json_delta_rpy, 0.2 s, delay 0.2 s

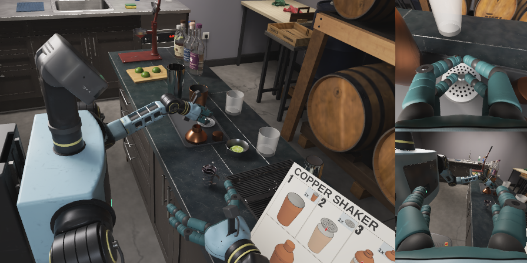R 305 -183 309, -19 98 -7, 98 20 10, 112, tips 19 -66 131, 19 66 131, -19 66 131, -19 -66 131. L 576 560 44, 83 24 -50, 28 -96 0, 2, tips 19 11 130, 19 -7 129, -19 -12 131, -19 14 131. Base. Camera 131 -642 812, 26 79 -55, 96 -28 6

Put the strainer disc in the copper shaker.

{"right": {"position": {"x": 0.1, "y": 0.3, "z": 0.0}}, "left": {"position": {"x": -2.5, "y": -6.2, "z": 28.5}, "rotation": {"roll": 0.0, "pitch": 0.1, "yaw": 0.5}, "grip": 0.00, "thumb": {"thumb_x": 0.0, "thumb_y": -6.3, "thumb_z": -3.9}, "index": {"index_x": 0.0, "index_y": 8.9, "index_z": -5.9}, "middle": {"middle_x": 0.0, "middle_y": 9.4, "middle_z": -6.2}, "ring": {"ring_x": 0.0, "ring_y": -9.2, "ring_z": -6.2}}}
